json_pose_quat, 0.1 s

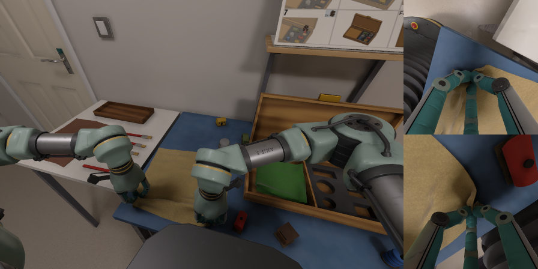R 317 56 22, 0 0 -100, -97 -25 0, 0, tips 0 -6 147, 7 7 147, -4 4 146. L 320 304 24, -1 0 -100, 58 82 0, 0, tips 0 6 148, 6 -3 148, -10 -4 147. Base. Head 15 40. Camera 107 24 525, 74 20 -64, 26 -97 0
{"right": {"position": [0.317, 0.056, 0.022], "rotation": [0.001, -0.790, 0.613, -0.001], "gripper": 0.000, "thumb": [0.000, -0.006, 0.147], "index": [0.007, 0.007, 0.147], "middle": [-0.004, 0.004, 0.146]}, "left": {"position": [0.320, 0.304, 0.024], "rotation": [0.002, -0.302, -0.953, 0.001], "gripper": 0.000, "thumb": [0.000, 0.006, 0.148], "index": [0.006, -0.003, 0.148], "middle": [-0.010, -0.004, 0.147]}, "base": [0.000, 0.000, 0.000], "head": [0.261, 0.697]}

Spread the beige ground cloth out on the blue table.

{"right": {"position": [0.321, 0.055, 0.015], "gripper": 0.016, "thumb": [0.000, -0.023, 0.146], "index": [0.020, 0.012, 0.146], "middle": [-0.020, 0.011, 0.145]}, "left": {"position": [0.324, 0.304, 0.017], "rotation": [0.001, -0.302, -0.953, 0.000], "gripper": 0.014, "thumb": [0.000, 0.022, 0.146], "index": [0.019, -0.011, 0.146], "middle": [-0.020, -0.011, 0.145]}}
